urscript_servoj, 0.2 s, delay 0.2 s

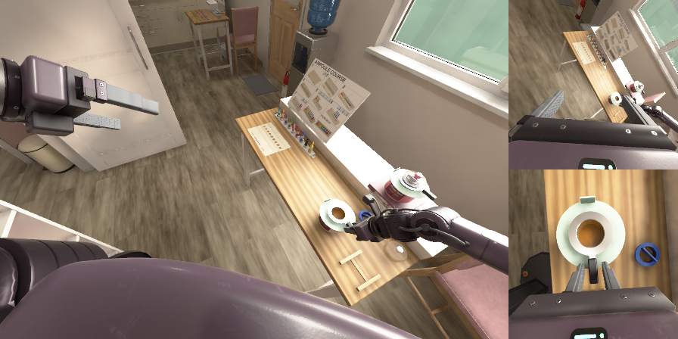R joints 70 68 -106 104 -37 -12 -102, 449 -270 98, 26 21 -94, 65 -76 0, 32. L joints 103 113 -37 144 -81 41 -28, 320 300 576, 66 -31 -69, 3 -90 44, 110. Torso joints 886. Base. Camera 125 20 769, 58 16 -80, 27 -96 0
servoj([1.2245, 1.1789, -1.8576, 1.8212, -0.6536, -0.2181, -1.7795]) # right
rq_move(180) # right
servoj([1.7983, 1.9739, -0.6380, 2.5123, -1.4217, 0.7100, -0.4929]) # left
rq_move(0) # left
set_torso([0.886])
set_base([0.000, 0.000, 0.0000])

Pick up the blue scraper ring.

servoj([1.2578, 1.2368, -1.8372, 1.8833, -0.7054, -0.2167, -1.7613]) # right
servoj([1.7997, 1.9753, -0.6372, 2.5132, -1.4220, 0.7118, -0.4930]) # left
set_base([0.000, 0.000, 0.0003])
